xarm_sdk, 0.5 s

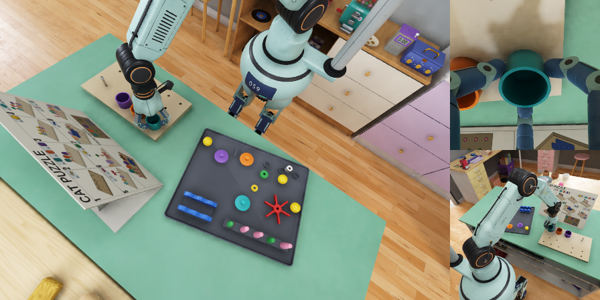R 472 -208 52, 0 -1 -100, 60 80 -1, 44, tips 0 -30 146, 26 15 146, -26 15 146. Base. Camera 697 154 688, -41 -13 -90, -57 81 14
arm.set_servo_cartesian([472.1, -207.7, 51.7, -179.7, 0.3, 143.4])
arm.set_gripper_position(262)
arm.move_thumb(0.0, -30.0, 146.2)
arm.move_index(25.8, 14.6, 146.0)
arm.move_middle(-26.0, 15.0, 146.2)
base.move(0.0, 0.0, 0.0)

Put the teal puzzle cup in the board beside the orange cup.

arm.set_servo_cartesian([472.2, -207.7, 46.5, -179.7, 0.3, 143.4])
arm.set_gripper_position(303)
arm.move_thumb(0.0, -34.9, 146.4)
arm.move_index(29.4, 16.9, 146.0)
arm.move_middle(-29.5, 17.3, 146.2)
